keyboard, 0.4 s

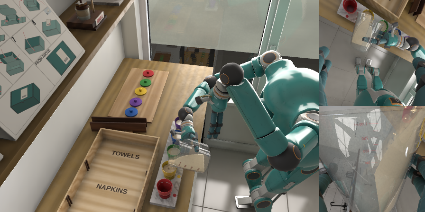R 104 1022 791, 4 13 -99, -34 94 11, 109, tips 0 -64 146, 12 64 147, -12 60 147. L 149 759 763, -22 96 19, -19 -23 95, 126, tips 0 75 145, 12 -74 147, -12 -74 147. Base. Camera 1170, -2 67 74, 100 3 0

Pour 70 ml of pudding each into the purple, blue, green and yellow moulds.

R> x15
